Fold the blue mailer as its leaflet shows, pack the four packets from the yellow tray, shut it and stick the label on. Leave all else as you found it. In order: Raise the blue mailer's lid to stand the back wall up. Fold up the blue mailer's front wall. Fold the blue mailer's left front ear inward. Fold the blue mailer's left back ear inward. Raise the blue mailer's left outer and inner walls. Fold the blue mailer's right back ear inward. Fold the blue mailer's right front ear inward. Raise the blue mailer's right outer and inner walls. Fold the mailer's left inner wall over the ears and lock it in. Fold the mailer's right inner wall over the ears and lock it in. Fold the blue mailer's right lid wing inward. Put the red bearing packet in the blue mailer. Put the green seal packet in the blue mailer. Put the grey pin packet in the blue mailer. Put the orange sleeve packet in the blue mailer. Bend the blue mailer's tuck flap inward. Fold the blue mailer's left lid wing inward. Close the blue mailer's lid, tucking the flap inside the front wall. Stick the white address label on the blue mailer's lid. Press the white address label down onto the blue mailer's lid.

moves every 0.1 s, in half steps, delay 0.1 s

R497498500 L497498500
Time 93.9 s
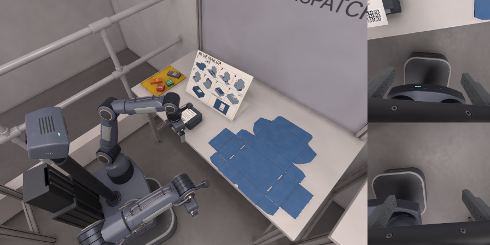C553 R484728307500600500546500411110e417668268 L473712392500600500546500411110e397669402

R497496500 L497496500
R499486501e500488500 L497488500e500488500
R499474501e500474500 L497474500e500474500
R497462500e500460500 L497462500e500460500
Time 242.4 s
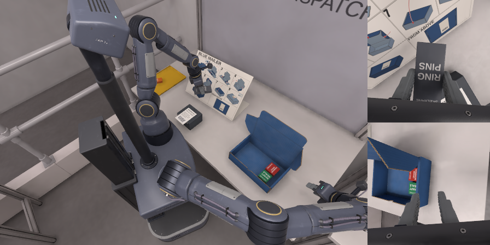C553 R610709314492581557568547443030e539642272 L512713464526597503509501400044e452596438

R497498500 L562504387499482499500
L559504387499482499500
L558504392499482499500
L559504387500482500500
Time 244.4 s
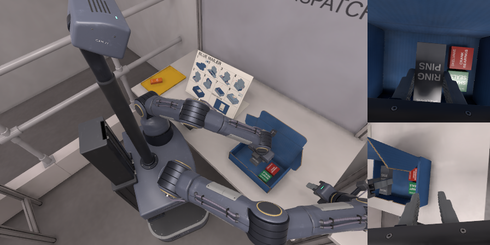C553 R610709314492581557568547443030e539642272 L576734363519597517563501422044e497637361

hold
hold
L497496503
hold
L496514501
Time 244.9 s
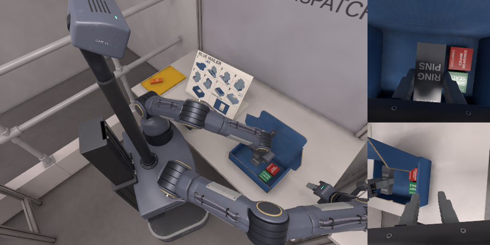C553 R610709314492581558568547443030e539642272 L576734363520597517563500422044e497637361

L497548500
L497574500
L497578500
L497564500
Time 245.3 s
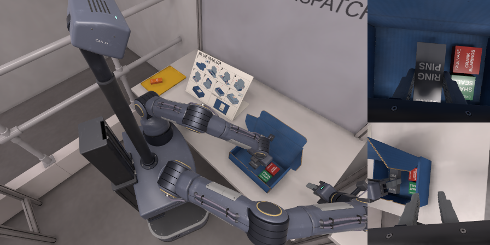C553 R610709314492581557568547443030e539642272 L576745363520597517563501422044e499643360

L496546501
L497526503499500499513
L497510500
hold
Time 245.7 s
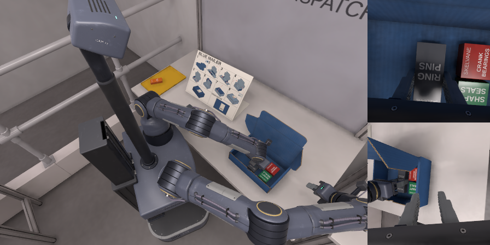C553 R610709314492581558568547443030e539642272 L576754363520597517563500422044e502649360

L497498500
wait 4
L497498503
L496498504
hold
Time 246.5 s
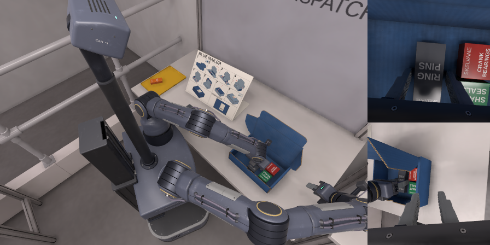C553 R610709314492581558568547443030e539642272 L576754363520597516563500422057e502649360

hold
hold
L497454500e489478497
L497408500e476448502
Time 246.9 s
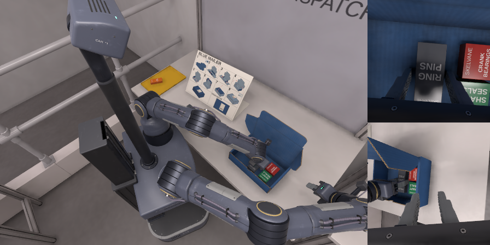C553 R610709314492581558568547443030e539642272 L576754363520597516563500422057e502649360

L499382501e470434508
L493392510500502500503
L481418537
L467448568501504501500
